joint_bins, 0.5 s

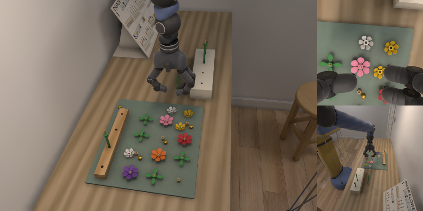R joints 91 29 -114 104 -67 -3 -29, 700 -101 150, -3 1 -100, -98 -22 3, 32, tips 0 -28 159, 15 27 160, -15 26 160. Torso joints 905. Base. Camera 427 575 817, 31 -63 -71, -92 -38 -6

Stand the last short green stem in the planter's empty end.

125 86 132 82 126 142 129 54 128 128 128 128 128 128 128 128 128 125 128 128 128
